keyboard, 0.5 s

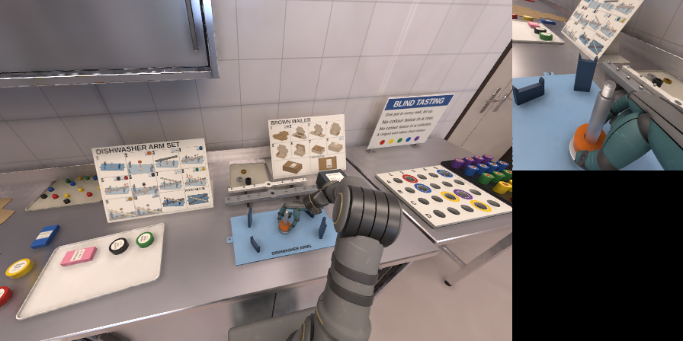R 109 587 438, -33 87 -38, -76 0 65, 21, tips 13 15 104, 13 61 105, 6 38 55. Base. Camera 625, 0 61 80, 100 0 0

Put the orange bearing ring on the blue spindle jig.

> f1 z6 thumb -1 -10 1 index -1 9 1 middle 0 0 2
